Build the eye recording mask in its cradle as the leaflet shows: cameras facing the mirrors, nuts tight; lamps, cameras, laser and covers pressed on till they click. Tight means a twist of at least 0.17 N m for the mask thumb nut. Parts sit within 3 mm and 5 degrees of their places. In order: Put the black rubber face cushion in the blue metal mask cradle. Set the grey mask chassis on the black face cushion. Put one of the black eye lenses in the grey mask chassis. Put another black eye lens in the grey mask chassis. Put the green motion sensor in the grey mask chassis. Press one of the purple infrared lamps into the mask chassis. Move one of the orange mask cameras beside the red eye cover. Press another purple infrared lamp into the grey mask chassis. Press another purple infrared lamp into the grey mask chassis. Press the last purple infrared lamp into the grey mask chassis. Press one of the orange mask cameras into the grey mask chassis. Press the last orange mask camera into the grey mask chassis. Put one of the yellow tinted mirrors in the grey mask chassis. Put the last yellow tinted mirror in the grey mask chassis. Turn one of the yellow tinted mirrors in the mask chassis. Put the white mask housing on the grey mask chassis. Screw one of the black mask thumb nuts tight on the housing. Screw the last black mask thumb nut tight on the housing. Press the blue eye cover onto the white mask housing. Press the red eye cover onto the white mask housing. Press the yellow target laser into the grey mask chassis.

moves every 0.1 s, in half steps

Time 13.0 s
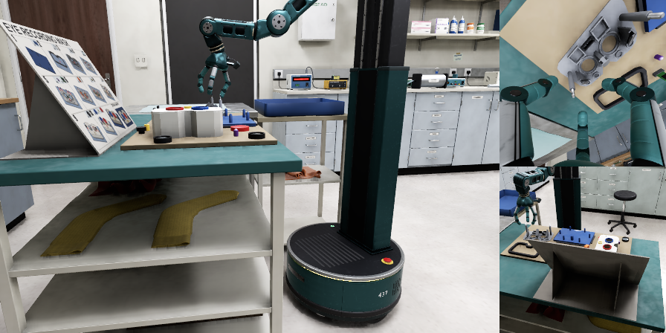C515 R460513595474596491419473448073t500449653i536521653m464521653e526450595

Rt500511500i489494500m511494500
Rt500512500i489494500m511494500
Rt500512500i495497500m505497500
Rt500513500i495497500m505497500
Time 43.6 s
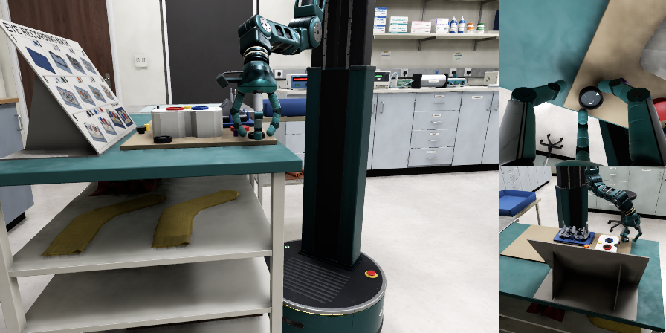C515 R504532449500600501496500600058t500463652i532519653m468519653e541468520

Rt500505500i495497500m505497500
Rt500505500
Rt500505500i495497500m505497500
Rt500502499i497498499m503498499
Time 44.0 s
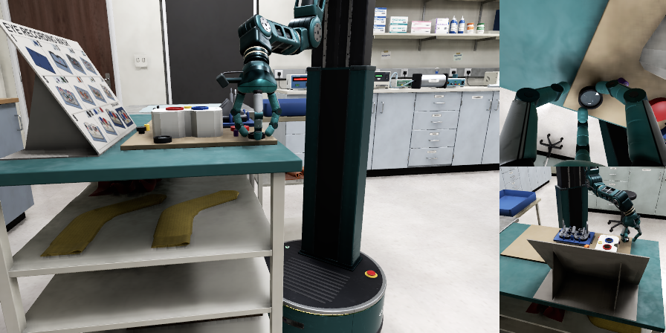C515 R504532449500600501496500600048t500468652i528516653m472516653e541468520

hold
hold
hold
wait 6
R497478508
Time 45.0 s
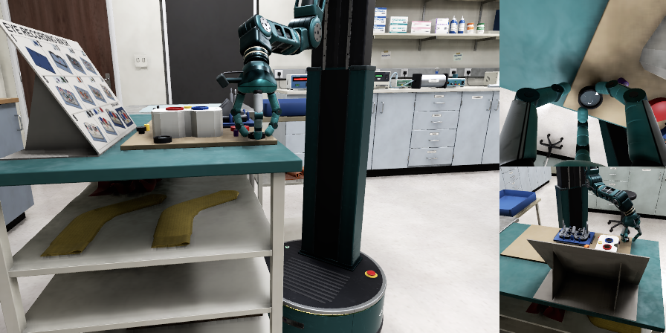C515 R504532449500600501496499600047t500469651i528516652m472516652e541468520

R493452519
R485424538
R480404557500498498500
R476392570
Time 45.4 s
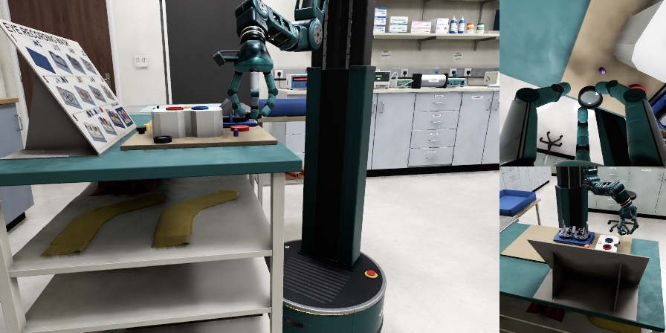C515 R501517457500600500495500600047t500469651i528516652m472516652e542470524

R473390577502496498500
R470402587502496498500
R466420598
R462452613502498498500
